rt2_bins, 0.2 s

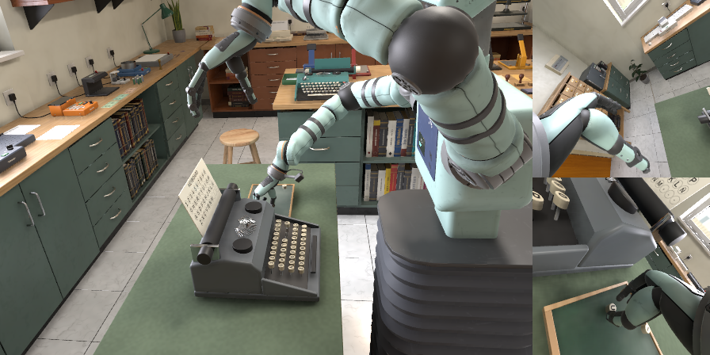R 497 -251 32, 0 0 -100, 88 48 0, 11, tips 13 22 104, 13 56 105, 6 36 62. L 469 239 545, 0 0 -100, -87 -50 0, 81, tips 13 10 103, 18 -89 104, 3 -90 105. Base. Camera 306 888 746, 14 -88 -46, -99 -12 -7

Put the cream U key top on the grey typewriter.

0 128 128 121 128 128 128 219 128 128 128 128 128 128 128 128 128 128 128 128 128 128 128 0 128 128 128 128 128 128 128 128 128 128 128 128
